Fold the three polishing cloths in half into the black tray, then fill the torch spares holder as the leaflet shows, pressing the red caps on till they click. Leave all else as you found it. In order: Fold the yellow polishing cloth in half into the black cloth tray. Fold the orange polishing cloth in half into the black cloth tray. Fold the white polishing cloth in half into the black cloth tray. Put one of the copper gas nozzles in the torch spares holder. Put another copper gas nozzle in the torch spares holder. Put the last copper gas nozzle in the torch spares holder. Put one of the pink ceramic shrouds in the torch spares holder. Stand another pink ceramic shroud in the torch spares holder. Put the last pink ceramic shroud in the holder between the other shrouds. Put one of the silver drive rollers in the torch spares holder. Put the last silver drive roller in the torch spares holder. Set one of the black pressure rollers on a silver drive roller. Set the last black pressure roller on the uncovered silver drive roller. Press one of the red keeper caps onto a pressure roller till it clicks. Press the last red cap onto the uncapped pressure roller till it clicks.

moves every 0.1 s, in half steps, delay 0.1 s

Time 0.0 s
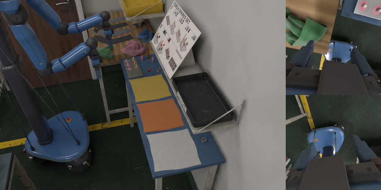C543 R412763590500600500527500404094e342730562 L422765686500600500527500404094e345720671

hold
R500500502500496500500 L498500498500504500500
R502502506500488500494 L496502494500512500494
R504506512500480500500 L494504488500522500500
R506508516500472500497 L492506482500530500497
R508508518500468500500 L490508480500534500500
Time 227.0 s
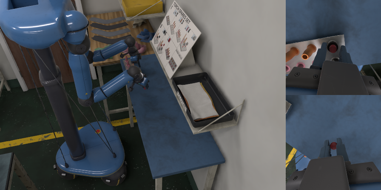C543 R492784576527587541584500445018e406755521 L479787633520598498489500401034e392754627

R475502550500494500500 L500442538498494482500
R471500558500494500500 L495456552498494484505
R469498564500494500500 L491468564500494486500
R467498570500494500500 L487474574500492486506
R467500570500494500500 L485478578500492488500
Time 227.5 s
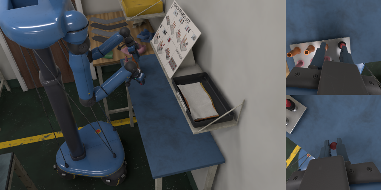C543 R485784590525588541586500449018e408755521 L479772645535594498494500400039e389754629

R467500568502492500500 L483478580500492490500
R467500568502492500500 L485480578502490490500
R467500566500492500500 L485482576502490492503
R467500566500492500500 L483482574500492492500
R469500564500494502500 L483484574500492492500
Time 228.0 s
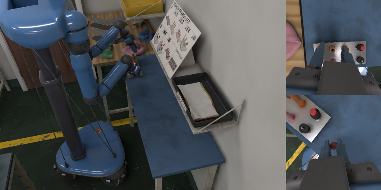C543 R476784609522588543589499455018e414756525 L474767667545589501502500400043e388754632

R471500562500494502500 L483486574502492494500
R471502558 L483486574502494494500
R473504554502498500500 L481488574502494494500
R477506548 L481490572502496494500
R482506536 L485492558500498494500
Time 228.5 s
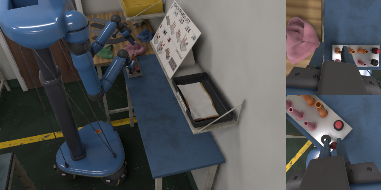C543 R468785626520588544591500459018e418755533 L469763687550586504509500400043e390753638

R488504522 L488496538500498496500
R494502510 L494496518
hold
hold
hold
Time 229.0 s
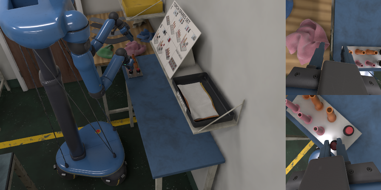C543 R465786632520588544591500459018e419755536 L467762697553585505510500400043e390753642

L500500500
hold
R500500500
R500502500
R502504500
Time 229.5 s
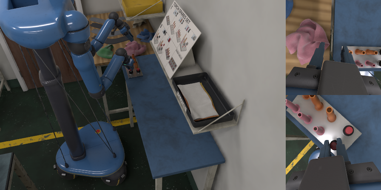C543 R465786632520588544591500459018e419755536 L467762697553585505510500401043e390753642

hold
R500502500
R500504500
R500504498
R500504498
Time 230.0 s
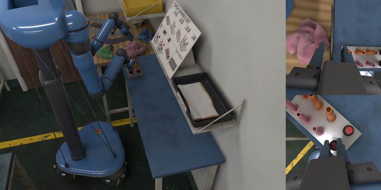C543 R465787632520588544591500459018e419755536 L467762697553585505510500401043e390753642

R500504500
R500506500
R500506502
R500508502
hold
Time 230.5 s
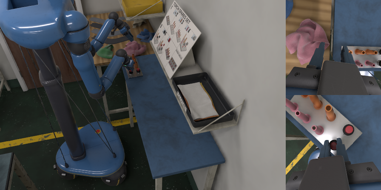C543 R465788631520588544591500459018e419755536 L467762697553585505510500401043e390753642

R500504502
hold
hold
R502500502500500500490
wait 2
R502502502
